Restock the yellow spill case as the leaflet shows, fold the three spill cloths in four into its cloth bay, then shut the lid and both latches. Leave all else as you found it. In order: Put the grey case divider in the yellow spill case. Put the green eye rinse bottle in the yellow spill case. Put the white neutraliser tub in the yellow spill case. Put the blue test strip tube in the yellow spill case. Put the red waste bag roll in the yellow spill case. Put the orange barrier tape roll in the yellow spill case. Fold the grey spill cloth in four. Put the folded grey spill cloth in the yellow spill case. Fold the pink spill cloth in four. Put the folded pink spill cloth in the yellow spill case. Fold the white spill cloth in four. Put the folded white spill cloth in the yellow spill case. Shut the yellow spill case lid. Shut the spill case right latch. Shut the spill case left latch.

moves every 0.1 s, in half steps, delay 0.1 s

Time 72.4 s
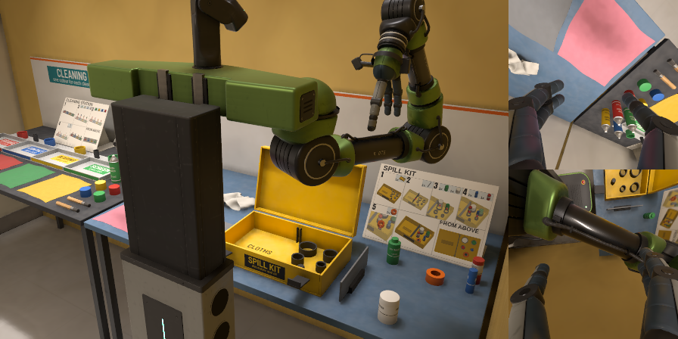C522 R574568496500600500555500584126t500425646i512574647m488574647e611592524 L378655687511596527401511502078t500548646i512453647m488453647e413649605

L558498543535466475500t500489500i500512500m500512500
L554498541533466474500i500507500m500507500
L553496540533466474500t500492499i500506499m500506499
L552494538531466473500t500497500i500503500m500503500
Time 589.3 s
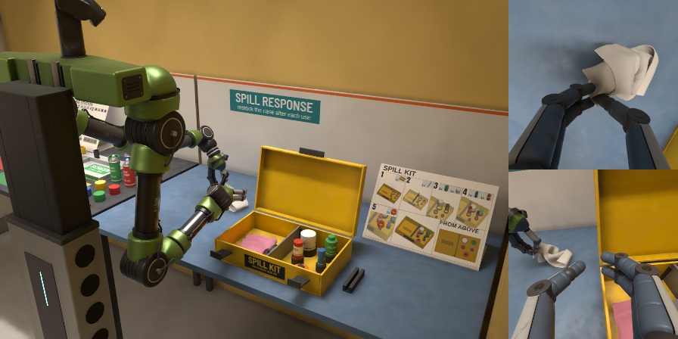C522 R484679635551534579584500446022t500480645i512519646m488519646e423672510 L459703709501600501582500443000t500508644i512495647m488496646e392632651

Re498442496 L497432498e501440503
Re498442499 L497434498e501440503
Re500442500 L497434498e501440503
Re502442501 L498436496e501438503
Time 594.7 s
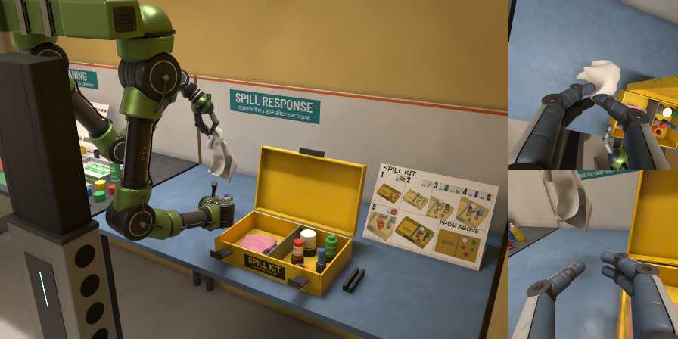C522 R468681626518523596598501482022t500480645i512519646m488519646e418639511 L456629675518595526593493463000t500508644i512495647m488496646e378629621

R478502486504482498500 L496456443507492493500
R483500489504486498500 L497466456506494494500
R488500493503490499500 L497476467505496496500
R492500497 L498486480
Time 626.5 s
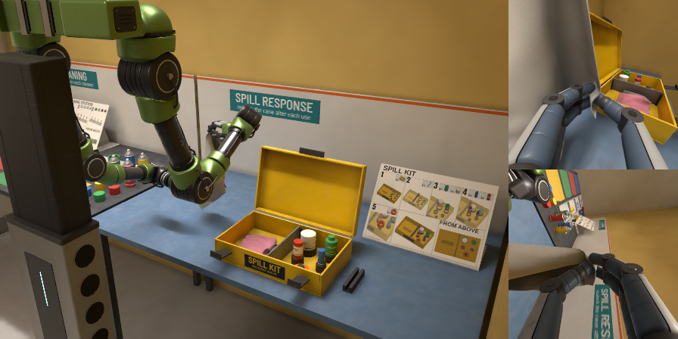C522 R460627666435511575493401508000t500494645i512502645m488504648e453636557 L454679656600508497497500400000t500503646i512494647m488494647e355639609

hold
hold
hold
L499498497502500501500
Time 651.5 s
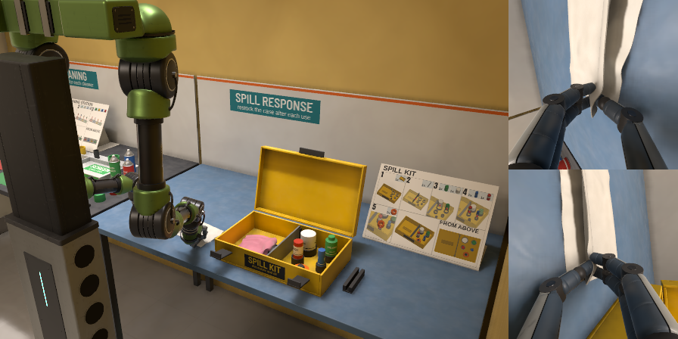C522 R448721625517560578543424549000t500494645i512504646m488503647e432641511 L406721661549567556456574449000t500502645i512495647m488494647e333641578

hold
R499500497
hold
Rt500520489 Lt500479488
Rt500513493i500492495m500490494 Lt500487492i500510494m500511494
Rt500499498i500504499m500503498 Lt500503498i500498498m500499498
Rt500489500i500512500m500513499 Lt500514500i500489499m500491499
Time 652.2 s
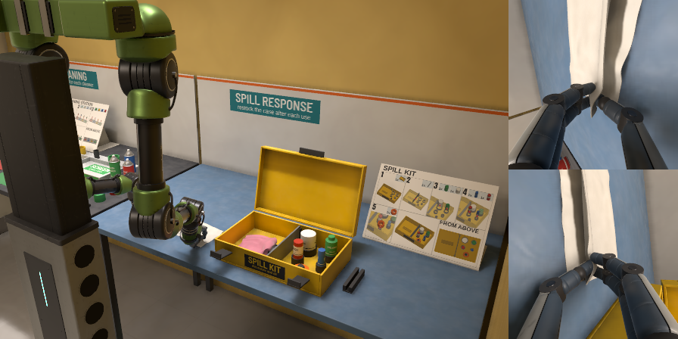C522 R448721625517560578543424549000t500494644i512505646m488504647e432641511 L405721661548567556456574449000t500503645i512494646m488494647e333641578

Rt500487502i500512501m500513500 Lt500516501i500488500m500489500
Rt500487502i500511501m500512500 Lt500515501i500489500m500489500
Rt500495501i500505501m500506501 Lt500506501i500495501m500495501
Ri500501500m500501500 Lt500501500
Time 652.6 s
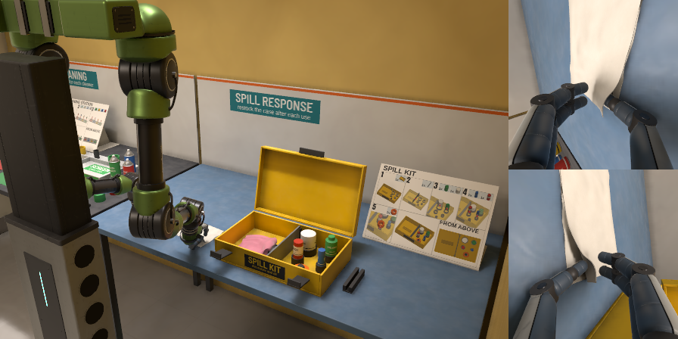C522 R448721625517560578543424549018t500482646i512517647m488517647e432641511 L405721661548567556456574449018t500518645i512483647m488483647e333641578

Rt500501500
Li500501500m500501500
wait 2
R496498495 L498498496
R493498493 L495498492
R490498489 L490498489
R488498485 L488498485
R486498481 L485498483
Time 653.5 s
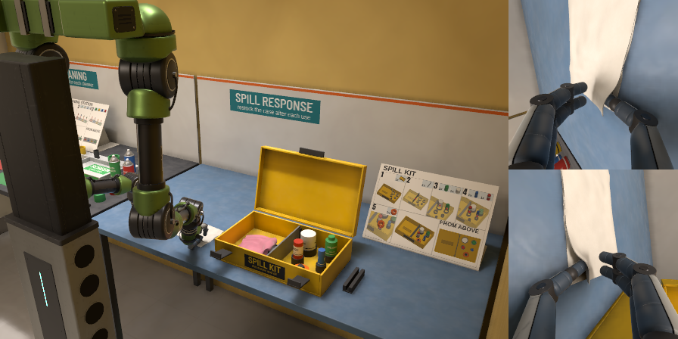C522 R447720624517560578543424549018t500482646i512517647m488517646e433640510 L405720660548567556456574449018t500518645i512483647m488483647e332641576

R484496480 L484498480
R482494477 L482496477
R480492476500498500500 L480492476
R478492474 L478490474
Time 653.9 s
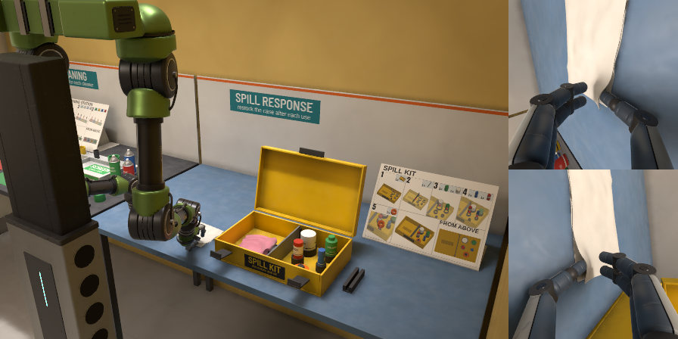C522 R445720621517560578543424549018t500482646i512517647m488517646e433640506 L402720658548567556456574449018t500518645i512483647m488483647e329640574

R479490473 L477488473
R478482474 L478480474
R478472474499500502500 L478472474499500502500
R480462476496500502500 L482462477
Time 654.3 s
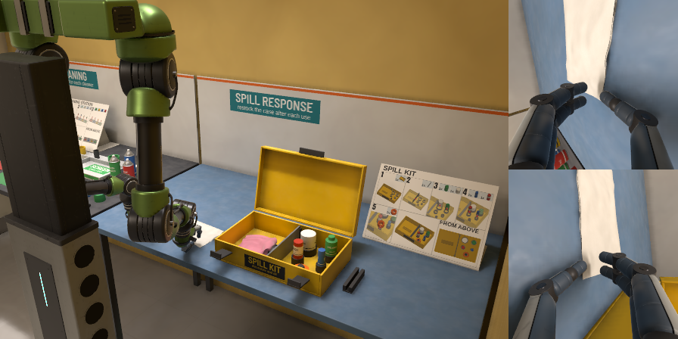C522 R441718617517561578542424550018t500482646i512517647m488517646e434638502 L399718654548567556456574449018t500518645i512483647m488483647e326639570

R481456478495500504500 L481458478496500502500
R486460481 L486460481496500502500
R488466485 L488466485
R491478492499500502500 L492478490
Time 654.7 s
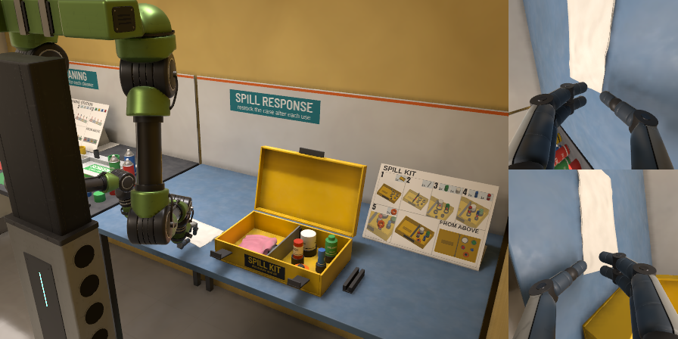C522 R439712614516563576544426551018t500482646i512517647m488517646e434637498 L396712650548569555455573448018t500518645i512483647m488483647e323637566

hold
hold
hold
hold
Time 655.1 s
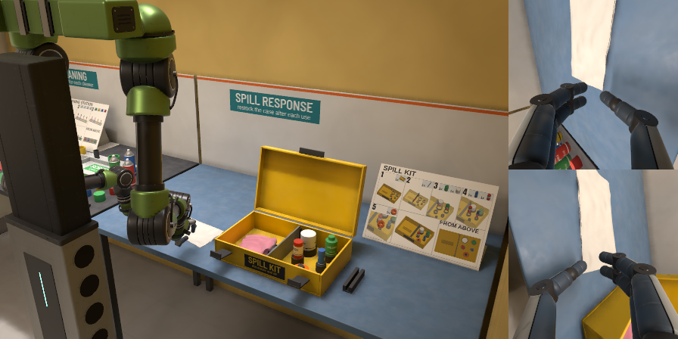C522 R438710613516563576544427552018t500482646i512517647m488517646e435637497 L395710650547569555455572448018t500518645i512483647m488483647e322637565

hold
L500500500
hold
L502500501
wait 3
R503498502499504502500t500496500i500504500m500504500 L500498500497496501500t500504500i500496500m500496500
R506496506498508503500t500488500i500512500m500512500 L500498500497494501500t500512500i500488500m500488500
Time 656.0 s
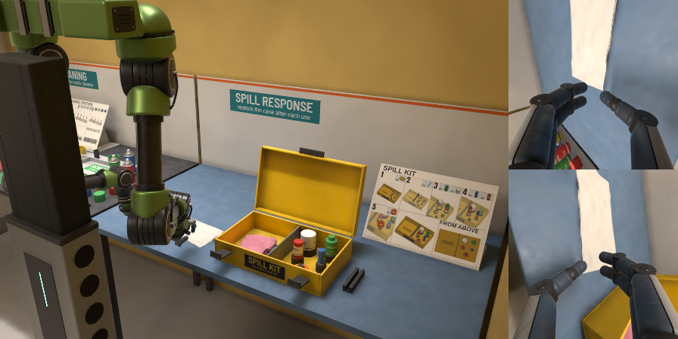C522 R438710613516563576544427552018t500482646i512517647m488517646e435637497 L396710650547569555455572447018t500518645i512483647m488483647e322637566

R512492515495516508500m500512500 L502496501493488500500m500488500
R517490522493522512500 L503494502488482500500
R523486531491530518500 L507490504484476499500
R529484537490536520500 L508488505482470498500
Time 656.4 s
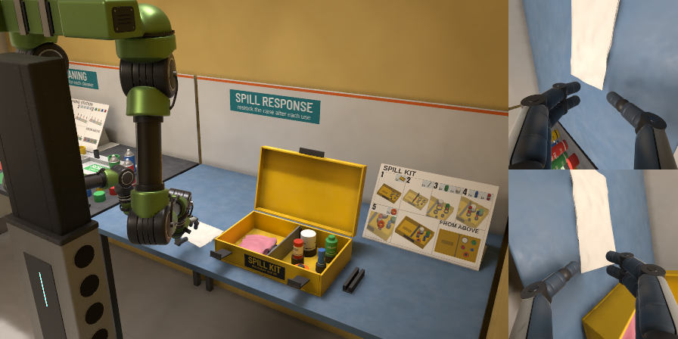C522 R440709615519566573551430550040t500471646i512528647m488528647e434638501 L396709650544571555459570442040t500530646i512472647m488472647e323638567

R531482541489540521500 L508488505482468498500
R533480542489542521500 L510488504479466499500
R533480542488542523500 L510488504479466499500
R533480542488542523500 L510486504479468499500
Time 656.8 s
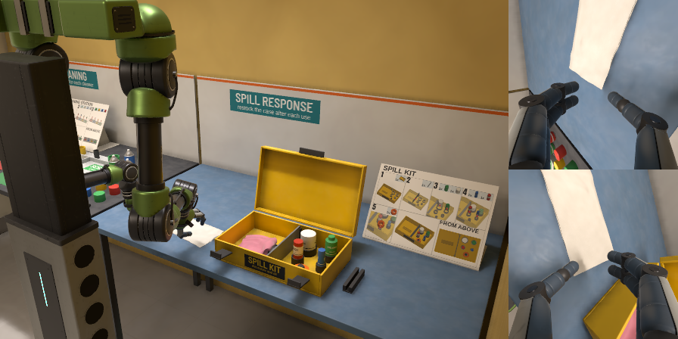C522 R445707621526572564568440541042t500470646i512529647m488529647e433640509 L397708651535577554471564429042t500530645i512471647m488471647e326639571

R533480542488542523500 L510488504479468499500
R533480542488542523500 L508486505479468499500
R533480542488542523500 L507488504479466499500
R533482542488542523500 L510488504479466499500
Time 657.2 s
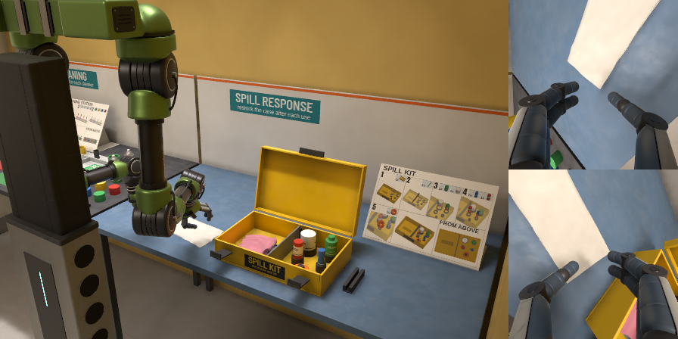C522 R450704627529580553583451527042t500470646i512529647m488529647e434642519 L398706652526582551484555418042t500530645i512471647m488471647e330640575

R530484543488540523500 L511490502479466499500
R526490545488542523500 L514492500479466499500
R521494549488542523500 L518496495478464498500
R517498551489542521500 L521500492478464498500
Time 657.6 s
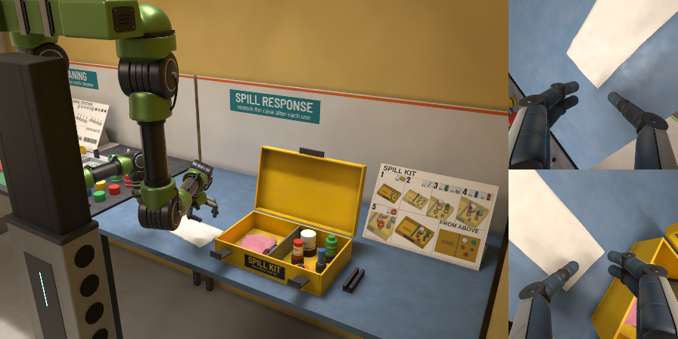C522 R455702634529586541593464510042t500470646i512529647m488529647e436642531 L400705652517587545501546411042t500530645i512471647m488471647e333641579

R515500552489542521500 L523502491478464498500
R513502551489540521500 L525504490478464498500
R512504552488542523500 L525504490478462498500
R512504552488542523500 L525504490478462498500
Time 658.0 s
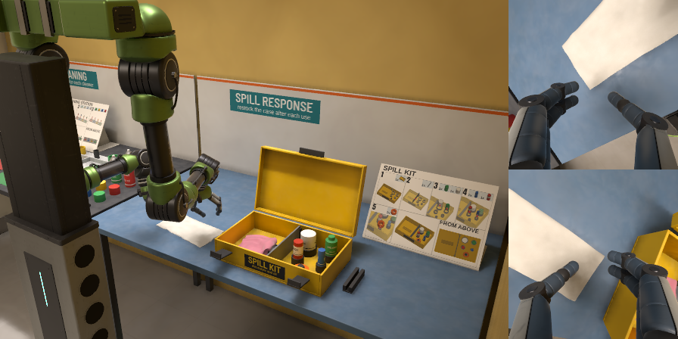C522 R457703642527592529596475491042t500470646i512529647m488529647e439641542 L404706651510592537519535408042t500530645i512471647m488471647e337642583

R512504552488542523500 L525504490478462498500
R512504552488542523500 L525506490478462498500
R512504552491540522500 L526506488478464498500
R508506550489540521500 L527508487478464498500
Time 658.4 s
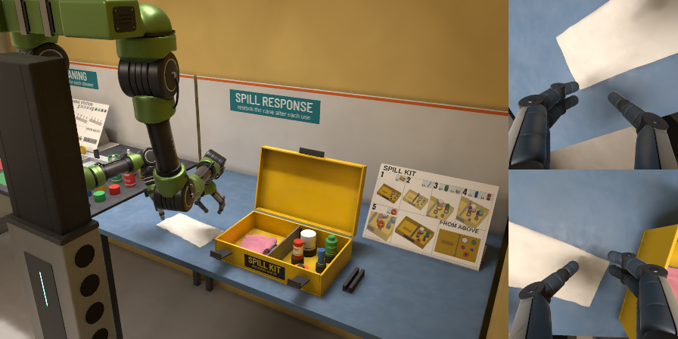C522 R459704650520596517594485470042t500470646i512529647m488529647e442639554 L408707649504596528538524411042t500530645i512471647m488471647e340642587

R501508548490536520500 L532512487478466498500
R490510546490534520500 L537516486478466498500
R481514542492530516500 L544522483481468497500
R472518541493528515500 L548526480482468498500
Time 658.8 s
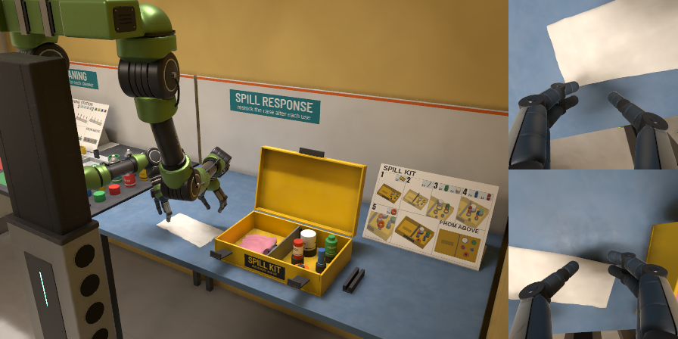C522 R459705658512599508588493453042t500470646i512529647m488529647e445635564 L413709647501599516554513417042t500530645i512471647m488471647e344642590

R467520538493526515500 L551530480482470498500
R463520536494524513500 L551532480482470498500
R465518533494522513500 L548530480482474498500
R467516529495520511500 L544526483485476498500
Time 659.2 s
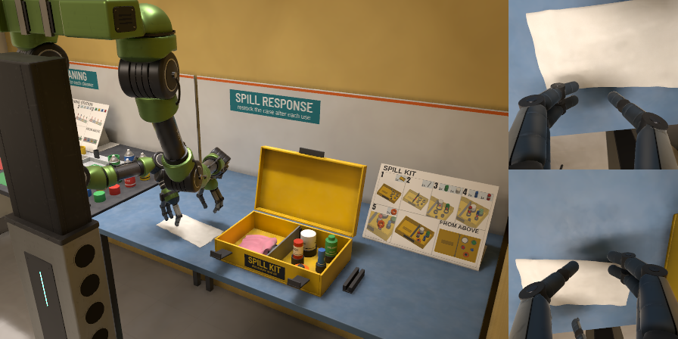C522 R454709664505600502581497441042t500470646i512529647m488529647e445632571 L420714644500600507567505426042t500530645i512471647m488471647e348642594

R476512523497516508500 L533520485489482498500
R482508517498512506500 L524514489494486498500
L513508491
L506504494498496499500
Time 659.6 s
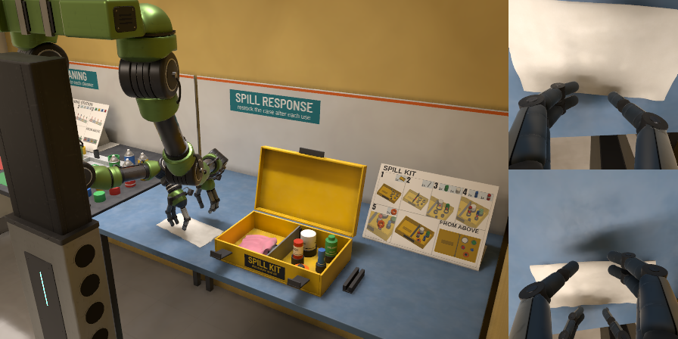C522 R450711668501600500576499434042t500470646i512529647m488529647e445630575 L426717642500600501574501433042t500530645i512471647m488471647e351642596

hold
L501500498
L500498500
R499498497
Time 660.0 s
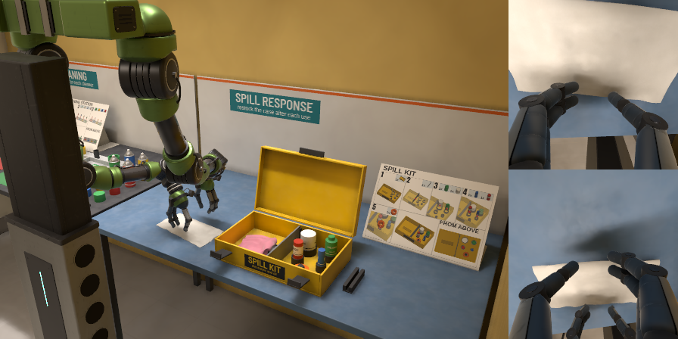C522 R450711668500600500575500434042t500470646i512529647m488529647e445630576 L426717642500600500575500434042t500530645i512471647m488471647e351642596

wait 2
L500508500
L501518503
L502526504
L502528504
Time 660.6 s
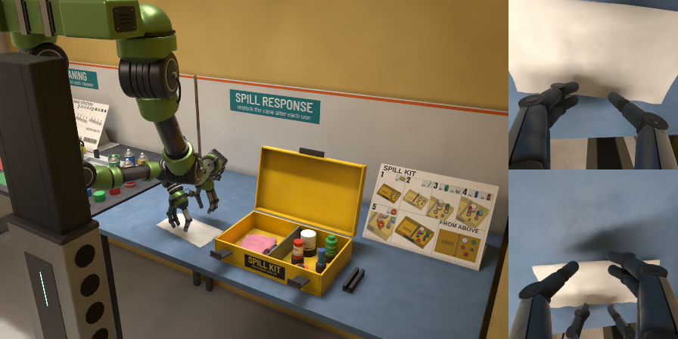C522 R450711668500600500575500434042t500470646i512529647m488529647e445630575 L426719642500600500575500434042t500530645i512471647m488471647e352642597

L502526501
L501522498
L499516497
L499510497
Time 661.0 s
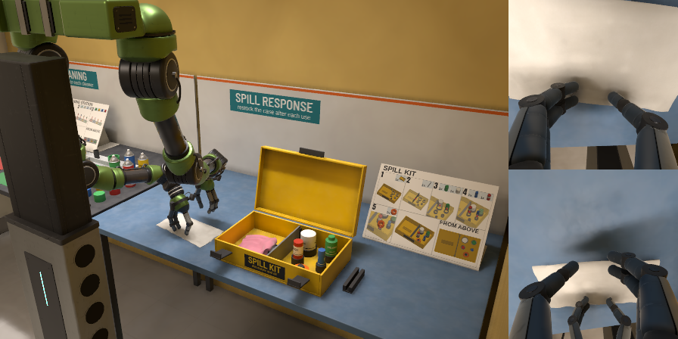C522 R450711668500600500575500434042t500470646i512529647m488529647e445630575 L427723643500600500575500434042t500530645i512471647m488471647e353641598

hold
hold
hold
Lt500496500i500504500m500504500
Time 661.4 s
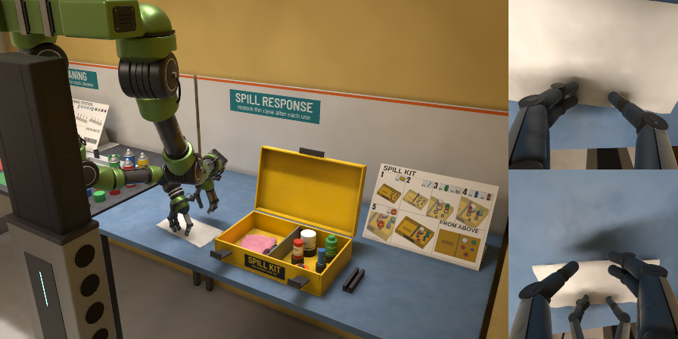C522 R450711668500600500575500434042t500470646i512529647m488529647e445630575 L427724643500600500575500434042t500530645i512471647m488471646e353641598

Lt500495500i500505500m500505500
hold
L499504497t500495500i500505500m500504500
Lt500495500i500505500m500504500
Lt500495500i500505500m500504500
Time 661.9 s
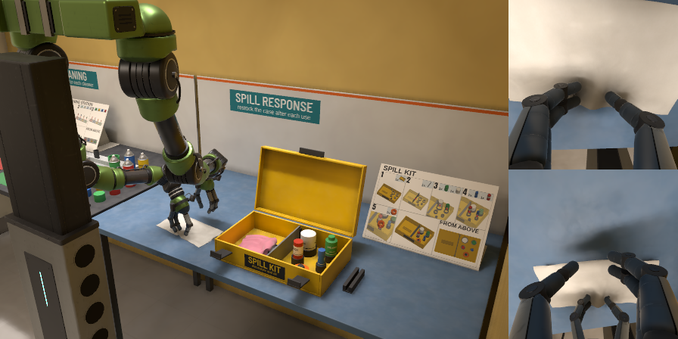C522 R450711668500600500575500434042t500470646i512529647m488529647e445630575 L427724643500600500575500434032t500525645i512476647m488475646e353641598

Lt500495500i500505500m500504501
Lt500495500i500505500m500504501
Lt500495500i500505500m500504501
Lt500495500i500505500m500504500
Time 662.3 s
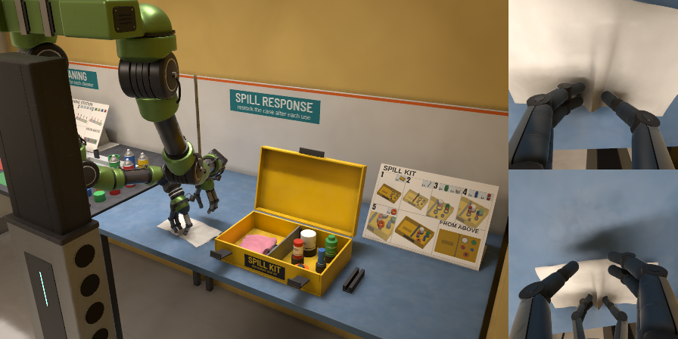C522 R450711668500600500575500434042t500470646i512529647m488529647e445630575 L427724643500600500575500434021t500519645i512481646m488480646e353641598

Lt500495500i500505500m500504500
Lt500495500i500505500m500504500
Lt500495500i500505500m500504501
Lt500495500i500505500
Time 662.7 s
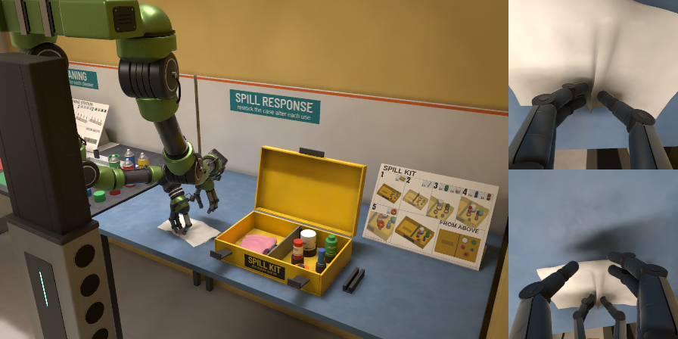C522 R450711668500600500575500434042t500470646i512529647m488529647e445630575 L427724643500600500575500434011t500513645i512486646m488484646e353641598

Lt500495500i500505500m500504500
Lt500495500i500505500m500505500
Lt500494500i500505500
Lt500499499i500506499m500505500
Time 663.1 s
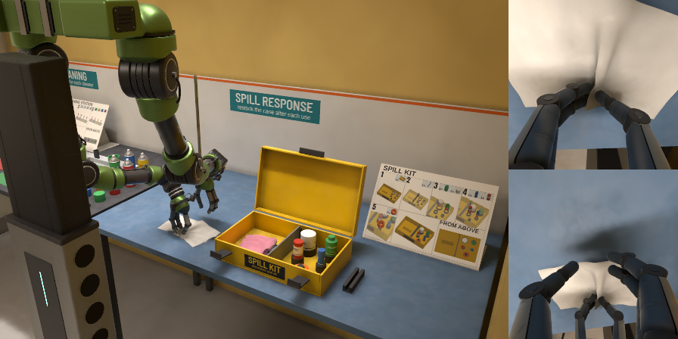C522 R450711668500600500575500434042t500470646i512529647m488529647e445630575 L427723643500600500575500434005t500510646i512490647m488486647e353641598

Li500507499m500506500
Li500507499m500506500
Li500507499m500501499
Li500502499m500501499
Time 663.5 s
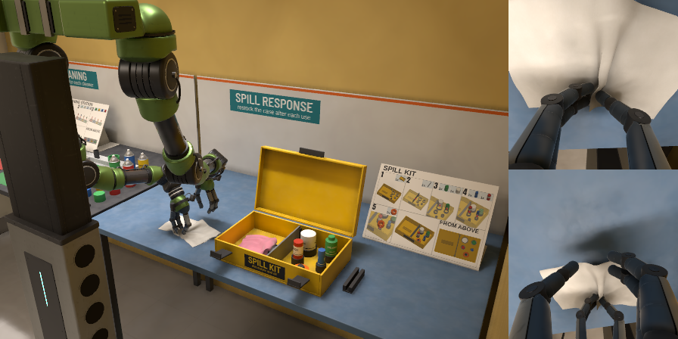C522 R450711668500600500575500434042t500470646i512529647m488529647e445630575 L427723643500600500575500434003t500512646i512494647m488489647e353641598

Lt500489496i500507496m500507497
Lt500482492i500513494m500513495
Lt500477488i500517491m500517493
hold
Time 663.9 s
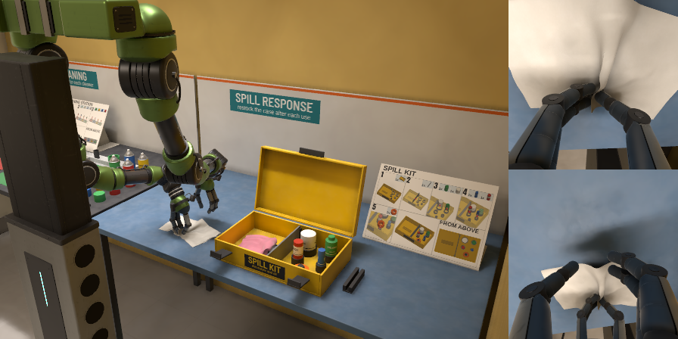C522 R450711668500600500575500434042t500470646i512529647m488529647e445630575 L427724643500600500575500434000t500510645i512496646m488492646e353641598

hold
hold
hold
R498500496 L497504498504500498500
R494500494 L497502498506500494500
